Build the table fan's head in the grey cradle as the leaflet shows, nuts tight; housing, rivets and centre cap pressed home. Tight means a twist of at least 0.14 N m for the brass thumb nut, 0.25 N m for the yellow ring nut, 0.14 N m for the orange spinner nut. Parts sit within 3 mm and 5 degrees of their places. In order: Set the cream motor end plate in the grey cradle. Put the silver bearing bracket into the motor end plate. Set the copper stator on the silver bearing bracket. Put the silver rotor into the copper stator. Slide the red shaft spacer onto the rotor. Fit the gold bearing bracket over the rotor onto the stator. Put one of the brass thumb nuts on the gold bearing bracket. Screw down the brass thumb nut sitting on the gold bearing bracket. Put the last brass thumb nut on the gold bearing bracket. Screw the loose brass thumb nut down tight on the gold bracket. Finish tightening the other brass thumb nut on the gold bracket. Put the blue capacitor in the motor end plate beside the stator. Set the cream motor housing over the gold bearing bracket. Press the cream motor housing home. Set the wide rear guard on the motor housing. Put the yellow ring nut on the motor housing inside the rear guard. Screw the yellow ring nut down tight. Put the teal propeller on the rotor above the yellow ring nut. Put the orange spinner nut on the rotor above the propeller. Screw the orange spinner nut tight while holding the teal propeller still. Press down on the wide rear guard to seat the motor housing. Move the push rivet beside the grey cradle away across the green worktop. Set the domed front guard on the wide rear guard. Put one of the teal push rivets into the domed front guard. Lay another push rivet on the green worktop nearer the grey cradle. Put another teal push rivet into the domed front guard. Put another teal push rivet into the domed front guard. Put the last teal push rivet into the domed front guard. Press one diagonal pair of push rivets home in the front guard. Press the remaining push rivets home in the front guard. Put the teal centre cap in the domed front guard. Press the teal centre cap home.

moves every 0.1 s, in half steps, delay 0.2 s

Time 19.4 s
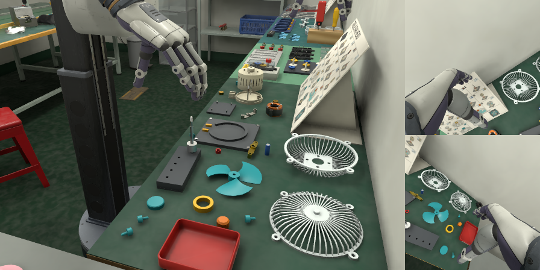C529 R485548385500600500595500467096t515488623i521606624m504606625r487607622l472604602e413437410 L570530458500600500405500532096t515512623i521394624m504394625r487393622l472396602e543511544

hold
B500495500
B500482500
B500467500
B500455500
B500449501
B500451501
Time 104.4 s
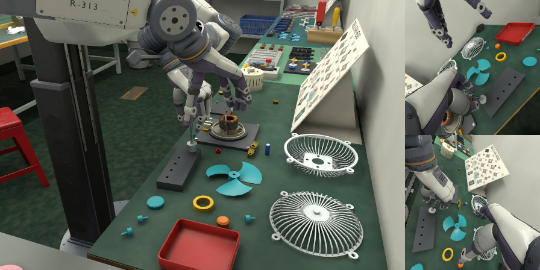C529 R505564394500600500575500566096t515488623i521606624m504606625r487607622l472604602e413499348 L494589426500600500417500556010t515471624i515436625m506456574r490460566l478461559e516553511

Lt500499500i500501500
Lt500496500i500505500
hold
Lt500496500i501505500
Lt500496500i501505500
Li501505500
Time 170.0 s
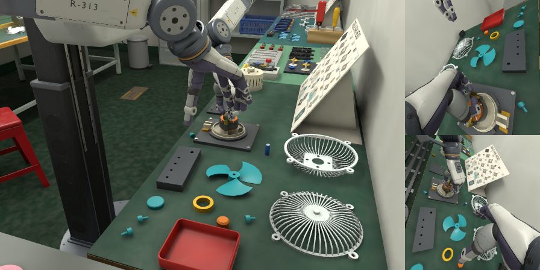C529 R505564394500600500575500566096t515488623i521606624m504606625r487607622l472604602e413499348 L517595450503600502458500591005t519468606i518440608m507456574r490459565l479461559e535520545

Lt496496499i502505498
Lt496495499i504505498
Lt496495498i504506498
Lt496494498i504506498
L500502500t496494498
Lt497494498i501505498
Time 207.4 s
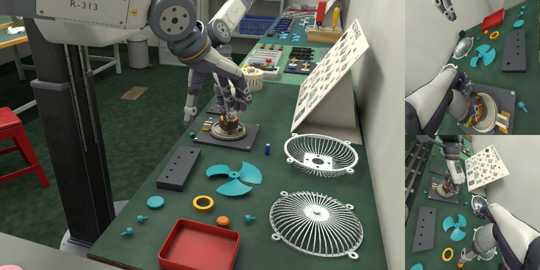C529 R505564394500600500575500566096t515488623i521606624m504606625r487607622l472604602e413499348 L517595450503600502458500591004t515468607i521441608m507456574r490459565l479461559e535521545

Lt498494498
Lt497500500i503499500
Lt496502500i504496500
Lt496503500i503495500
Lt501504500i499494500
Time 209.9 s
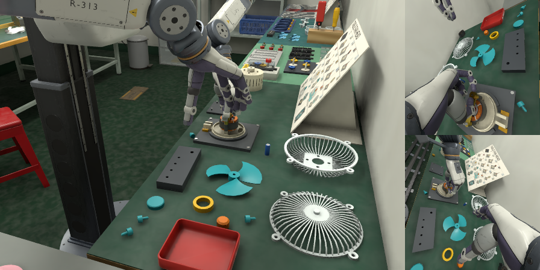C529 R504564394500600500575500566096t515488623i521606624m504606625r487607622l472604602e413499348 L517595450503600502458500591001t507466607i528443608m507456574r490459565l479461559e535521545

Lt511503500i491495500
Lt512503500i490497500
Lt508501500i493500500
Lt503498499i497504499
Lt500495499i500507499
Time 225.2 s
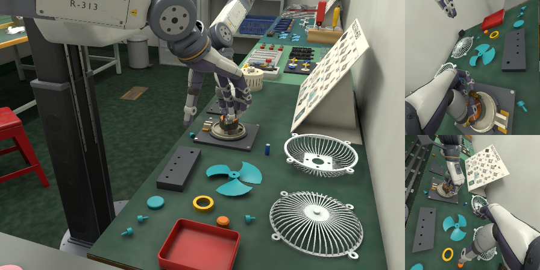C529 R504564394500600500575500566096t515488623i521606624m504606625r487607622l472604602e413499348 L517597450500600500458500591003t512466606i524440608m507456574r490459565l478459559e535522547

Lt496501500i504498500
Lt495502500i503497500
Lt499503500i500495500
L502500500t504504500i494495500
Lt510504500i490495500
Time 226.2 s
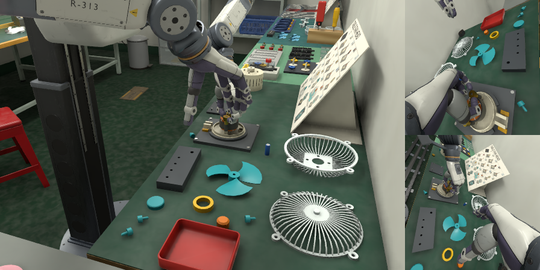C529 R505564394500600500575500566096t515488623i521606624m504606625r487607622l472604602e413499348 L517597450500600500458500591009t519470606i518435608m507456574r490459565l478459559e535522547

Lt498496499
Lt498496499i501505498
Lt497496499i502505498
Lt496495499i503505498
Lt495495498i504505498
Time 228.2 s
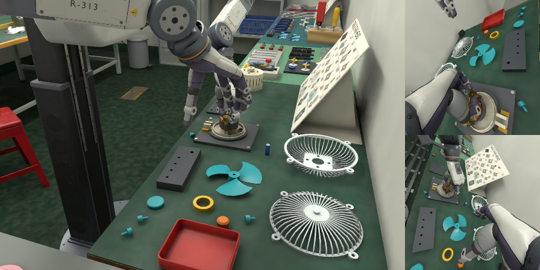C529 R505564394500600500575500566096t515488623i521606624m504606625r487607622l472604602e413499348 L517597450500600500458500591008t519469606i518436607m507456574r490459565l478459559e535522547

Lt498495499
Lt498495498i502504498
Lt496495498i503505498
Lt496495498i504505498
Lt495494498i504506498
Lt495493498i503506498
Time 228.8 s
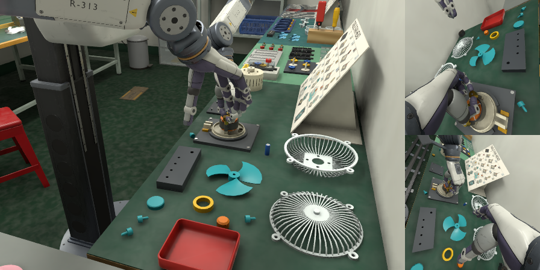C529 R504564394500600500575500566096t515488623i521606624m504606625r487607622l472604602e413499348 L517597450500600500458500591004t517467606i520439608m507456574r490459565l478459559e535522547

Li502506498
Lt497493498i501506498
Lt496499500i503501500
Lt495501500i504498500
Lt496502500i503496500
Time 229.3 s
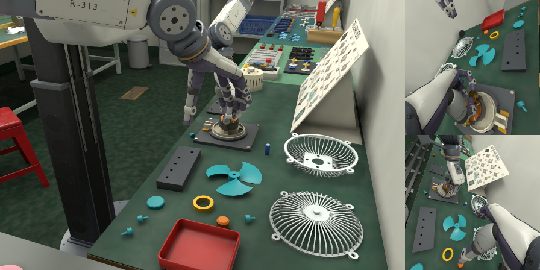C529 R504564394500600500575500566096t515488623i521606624m504606625r487607622l472604602e413499348 L517597450500600500458500591001t510465606i527442608m507456574r490459565l478459559e535522547

Lt501503500i499495500
Lt506503500i493495500
Lt510504500i489495500
Lt510503500i490497500
L500498500t507500499i495501499
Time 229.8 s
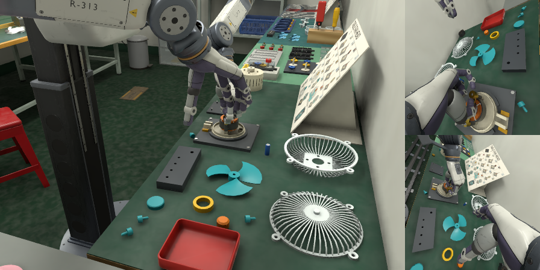C529 R505564394500600500575500566096t515488623i521606624m504606625r487607622l472604602e413499348 L517597450500600500458500591007t511468606i525436608m507456574r490459565l478459559e535522547

Lt503497499i499505499
Lt501494499i501508499
Lt499494499i501507499
hold
Lt498495499
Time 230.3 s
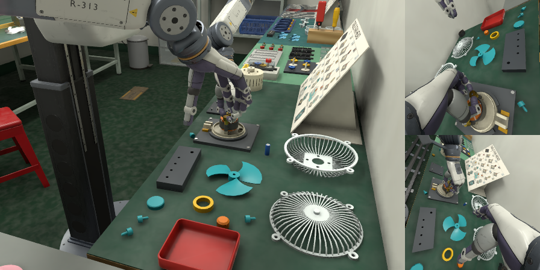C529 R505564394500600500575500566096t515488623i521606624m504606625r487607622l472604602e413499348 L517597450500600500458500591005t519468606i518439608m507456574r490459565l478459559e535522547

L500502500t497495498i502504498
Lt496495498i503505498
Lt496495498i504505498
Lt496494499i503506498
Lt496494499i502506498
Li501506498
Lt496499500i502501500
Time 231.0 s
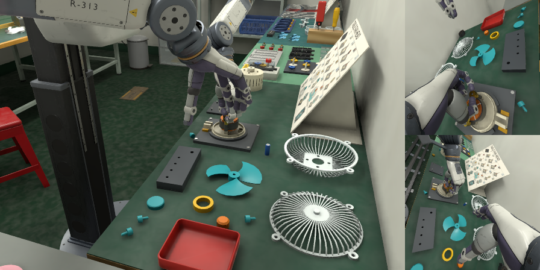C529 R504564394500600500575500566096t515488623i521606624m504606625r487607622l472604602e413499348 L517597450500600500458500591003t514467606i523440608m507456574r490459565l478459559e535522547

Lt496501500i503498500
Lt496502499i504496499
L500500500t499502499i501496499
Lt504503500i496496500
Lt508503500i491496500
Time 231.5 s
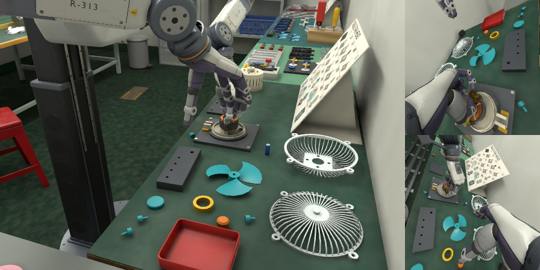C529 R505564394500600500575500566096t515488623i521606624m504606625r487607622l472604602e413499348 L517597450500600500458500591003t508467606i527439608m507456574r490459565l478459559e535522547

Lt510502500i490497500
Li494500500
Lt504498500i498504500
Lt501495499i500507499
Lt500494499i501508499
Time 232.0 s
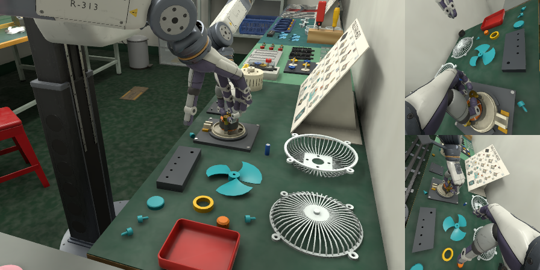C529 R505564394500600500575500566096t515488623i521606624m504606625r487607622l472604602e413499348 L517597450500600500458500591009t518470606i518434608m507456574r490459565l478459559e535522547

Lt499495499
hold
L500500500i501504498
Lt498496499
hold
Lt498496498i502505498
hold
Lt498496498i502505498
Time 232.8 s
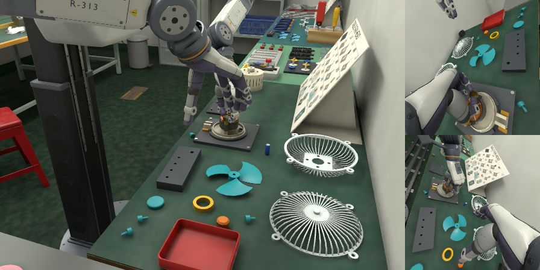C529 R505564394500600500575500566096t515488623i521606624m504606625r487607622l472604602e413499348 L517597450500600500458500591004t517467607i518439608m507456574r490459565l478459559e535522547

hold
Lt498501500i501499499
Lt499502500i502496499
Lt499503500i501495499
Lt501502500i499496500
Lt503502500i497498500
Lt505501500i496499500
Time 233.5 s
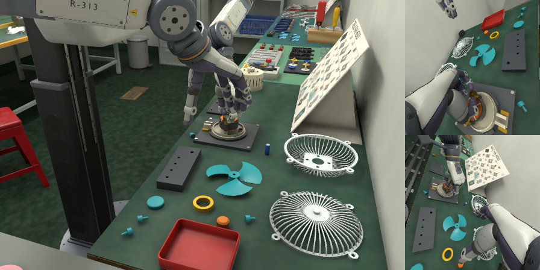C529 R505564394500600500575500566096t515488623i521606624m504606625r487607622l472604602e413499348 L517597450500600500458500591007t515469606i522436607m507456574r490459565l478459559e535522547

Lt504500500i497501500
Lt502498500i499503500
Lt500496499i500506499
Lt500494499i501508499
Lt499495499
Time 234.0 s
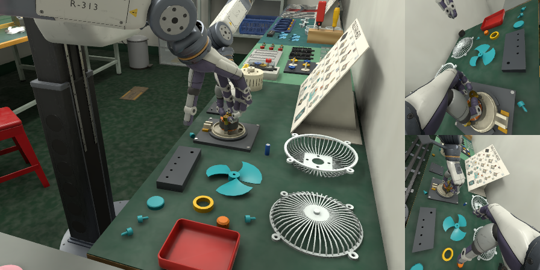C529 R505564394500600500575500566096t515488623i521606624m504606625r487607622l472604602e413499348 L517597450500600500458500591009t519470606i518435607m507456574r490459565l478459559e535522547

hold
hold
Lt499496498
hold
Lt499496498
Lt498496499i501504498
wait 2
Lt499500500i501500500
Lt500502500i501496500
Lt500503500i501495500
Li500496500
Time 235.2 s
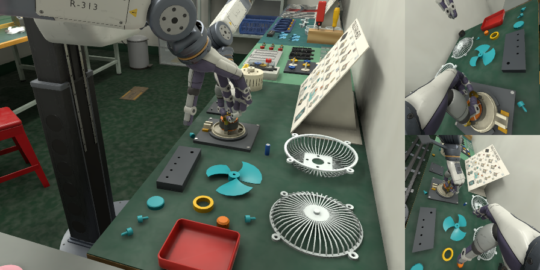C529 R504564394500600500575500566096t515488623i521606624m504606625r487607622l472604602e413499348 L517597450500600500458500591005t517467606i518439608m507456574r490459565l478459559e535522547

Lt501501500i499498500
Lt502501500i498500500
hold
Lt501499500i499502500
Lt500497499i500505499
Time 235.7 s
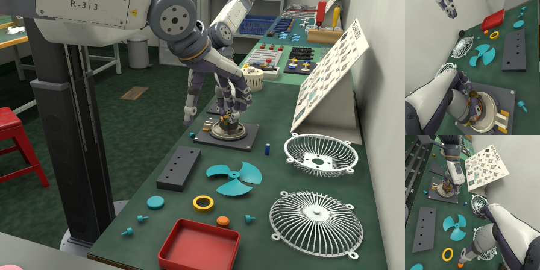C529 R505564394500600500575500566096t515488623i521606624m504606625r487607622l472604602e413499348 L517597450500600500458500591010t518470606i518434608m507456574r490459565l478459559e535522547

Lt500494499i501507499
Lt499494499i501507499
Li501505499
hold
hold
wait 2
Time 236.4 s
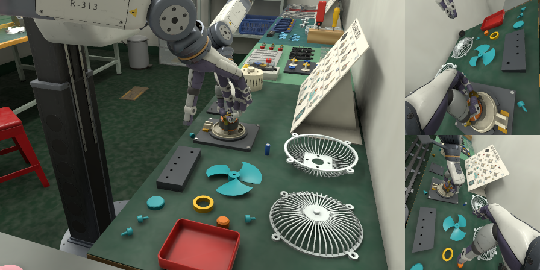C529 R504564394500600500575500566096t515488623i521606624m504606625r487607622l472604602e413499348 L517597450500600500458500591004t518467606i518439608m507456574r490459565l478459559e535522547

Lt499496498
hold
hold
Lt500496499
Lt500498499i500502498
Lt501501499i500498499
Lt501503500i500495500
Lt500503500i500496500
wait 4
Lt499501500
Lt499502500i499499500m499500501r500501501l500501500
hold
hold
Ll501501501
L500496500
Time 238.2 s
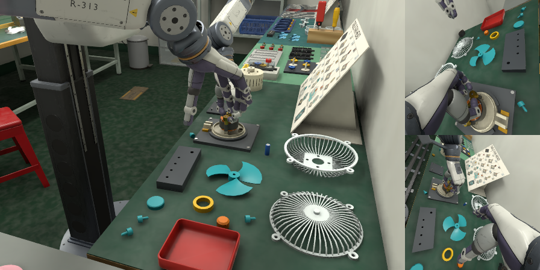C529 R505564394500600500575500566096t515488623i521606624m504606625r487607622l472604602e413499348 L517597450500600500458500591012t517472606i517434608m506456574r490460566l478460559e535522547

L500490500
L500472500
L500450500
L500432500e506452503
L500422500e506442503
L500430500e504446502
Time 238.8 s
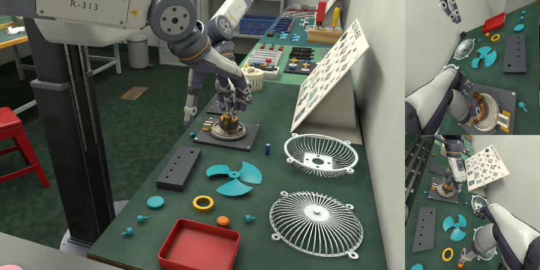C529 R505564394500600500575500566096t515488623i521606624m504606625r487607622l472604602e413499348 L517591450500600500458500591012t517473606i517434608m506456574r490460566l479461560e535519547

L500446500
L500466500
L500484500
hold
hold
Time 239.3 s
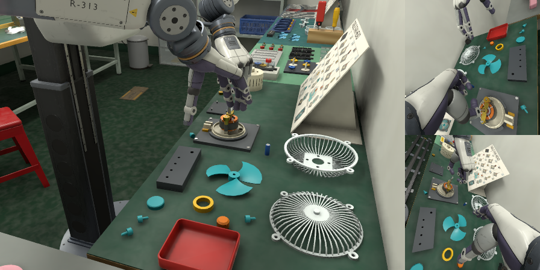C529 R505564394500600500575500566096t515488623i521606624m504606625r487607622l472604602e413499348 L517576450500600500458500591012t517473606i517434608m506456574r490460566l479461560e536507548

L500502502t500501500i500499500
L501502514500498500500t500502500i500498500
L501502530
L502504558500494500500
L502506582500492500500
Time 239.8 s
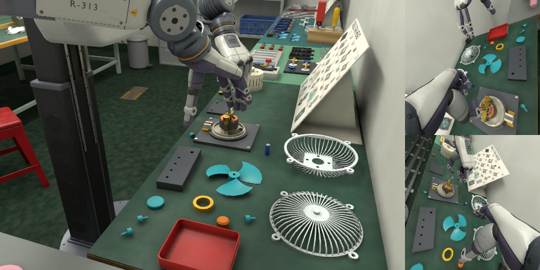C529 R505564394500600500575500566096t515488623i521606624m504606625r487607622l472604602e413499348 L517575452500600500457500590014t517474606i517432608m506456574r490460566l479461560e536507549

L504512598500490500500e476504599
L506520602500490500500e468502604
L514528599500490500500
L523534594500492500500
L530538596500490500500
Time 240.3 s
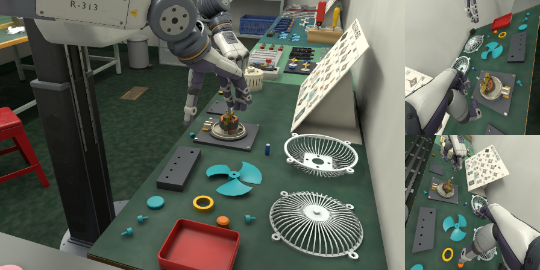C529 R505564394500600500575500566096t515488623i521606624m504606625r487607622l472604602e413500348 L518579474501600500450501587015t517474606i517432608m506456574r490460566l479461560e531508570

L530538598500490502500
L524538598500490502500e432498589
L518536599502492500500
L508534600502492500500
L500534602500492500500
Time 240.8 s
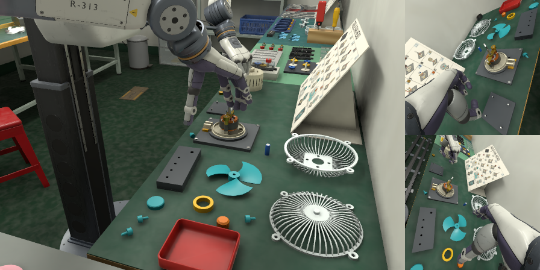C529 R505564394500600500575500566096t515488623i521606624m504606625r487607622l472604602e413500348 L525588499500600500443500582015t517474606i517432608m506456574r490460566l479461560e516511595

L490534601500492500500
L482534600500490500500
L475534595500490500500
L472532585500492500500
L478526564500494500500
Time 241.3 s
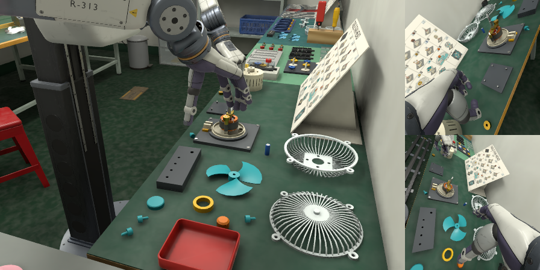C529 R505564394500600500575500566096t515488623i521606624m504606625r487607622l472604602e413500348 L523597525500600500437500578015t517474606i517432608m506456574r490460566l479461560e493510614

L486518542
L494508521
L501502506
hold
hold
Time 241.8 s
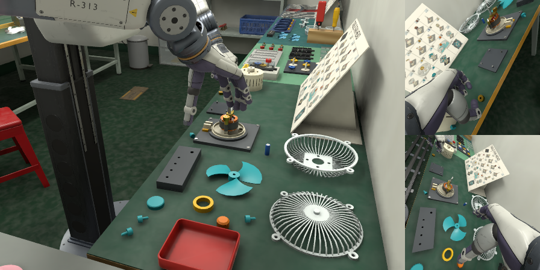C529 R505564394500600500575500566096t515488623i521606624m504606625r487607622l472604602e413499348 L518601537500600500435501576015t517474606i517432608m506456574r490460566l479461560e478508620

hold
L500508500
L500516500502498500500
L500528500
L500538500
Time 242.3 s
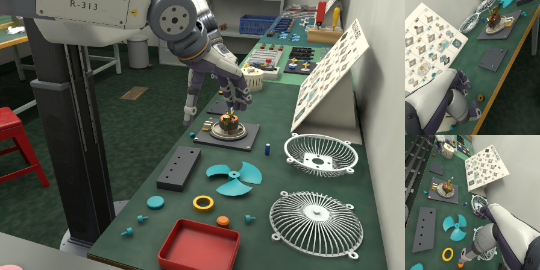C529 R504564394500600500575500566096t515488623i521606624m504606625r487607622l472604602e413499348 L519602537500600500434500575015t517474606i517432608m506456574r490460566l479461560e479508620

L500542502
L500536500
L498526500
L498516500
hold
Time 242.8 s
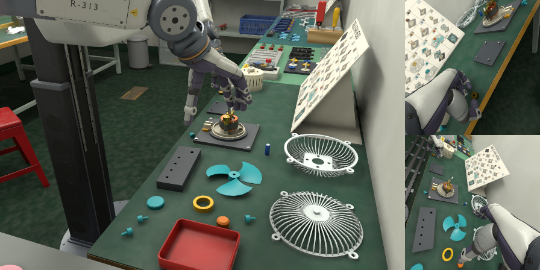C529 R505564394500600500575500566096t515488623i521606624m504606625r487607622l472604602e413499348 L519611537500600500434500575015t517474606i517432608m506456574r490460566l479461560e486510618

hold
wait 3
L500502500t500495500i500505500
hold
Li500505500
Li501505500
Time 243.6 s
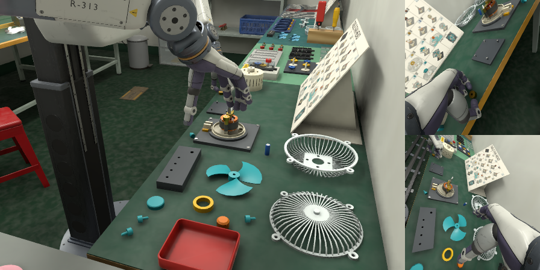C529 R505564394500600500575500566096t515488623i521606624m504606625r487607622l472604602e413499348 L518613537500600501434500575012t517473606i517434608m506456574r490460566l479461560e487511617

Lt500499500i501505500
Lt500503501i501505500
Lt500502500i500501499
Lt500498499i500502498m500500498r500499498l500500498
Lt500498499m500500497r500500497
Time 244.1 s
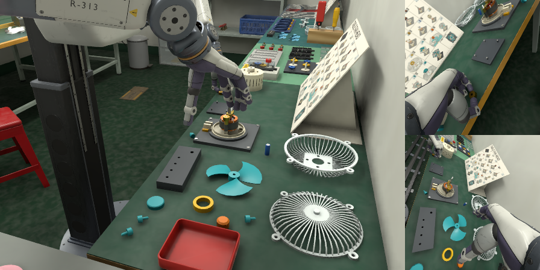C529 R505564394500600500575500566096t515488623i521606624m504606625r487607622l472604602e413499348 L518613537500600501434500575008t517471607i518440609m506457574r490460566l479461560e487511617

L500502500t500497499i500502499l500500497
Li500503500m500500497r500500497
L500502500m500500497l500499498
L500502500r500499498
hold
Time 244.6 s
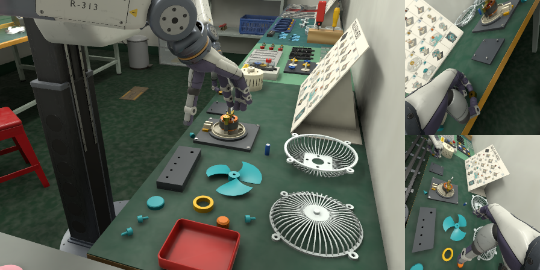C529 R505564394500600500575500566096t515488623i521606624m504606625r487607622l472604602e413499348 L518613537500600501434500575006t517469606i518440608m506456571r490460562l479461557e487511617

Lm500500499r500499499l501500499
Li501503498r500499499
Lm500500498r500499498l500499499
Ll500499499
L500502500
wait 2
L500498500
L500494500
L502482496500498500500
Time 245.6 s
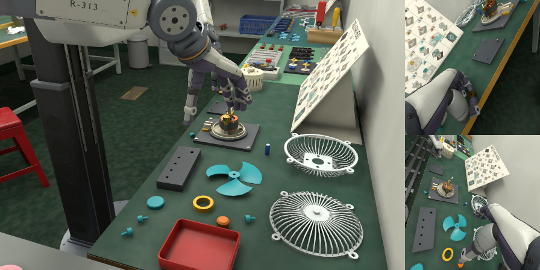C529 R505564394500600500575500566096t515488623i521606624m504606625r487607622l472604602e413499348 L518613537500600501434500575006t517469606i519440607m506457567r490458559l479459554e488511617

L503468488500496500500
L507460465500490500500
L512460441500482500500
L524466419500476500500
L533472404500472500500
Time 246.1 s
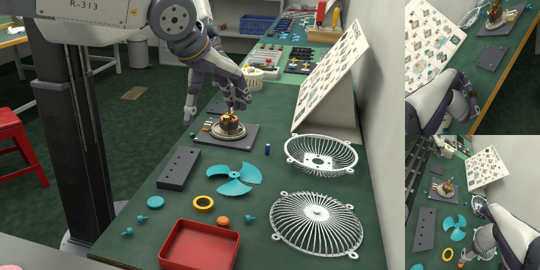C529 R504564394500600500575500566096t515488623i521606624m504606625r487607622l472604602e413499348 L519607532500600500430500572006t517469606i519440608m506457567r490458559l479459554e487511617

L530476397500470500500
L520476394500470500500
L504474393500468500500
L489472393500466500500
L480472395502466498500
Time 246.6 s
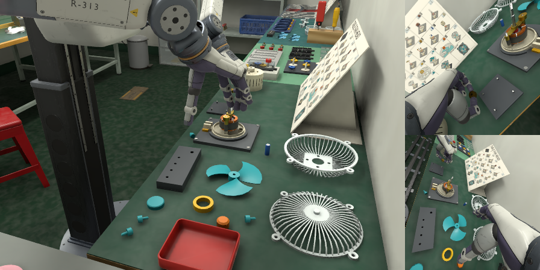C529 R505564394500600500575500566096t515488623i521606624m504606625r487607622l472604602e413499348 L526600508500600500414500552006t517469606i519440608m506457567r490458559l479459554e509519601

L476472398502466498500
L482472399500464500500e552538352
L490474400500466500500e542520353
L499484406502468500500e527516365
L502494417502474500500e511518386
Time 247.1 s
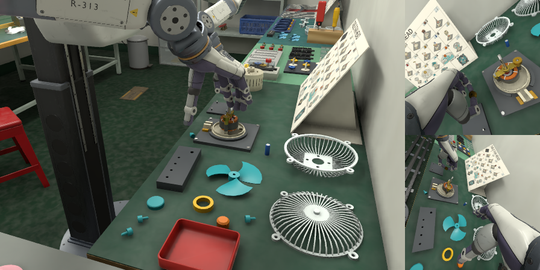C529 R505564394500600500575500566096t515488623i521606624m504606625r487607622l472604602e414499348 L521593481500600500403500523006t517469606i519440607m506457567r490458559l479459554e528531567

L502504441500482500500
L501508470500490498500
L501508490
hold
hold
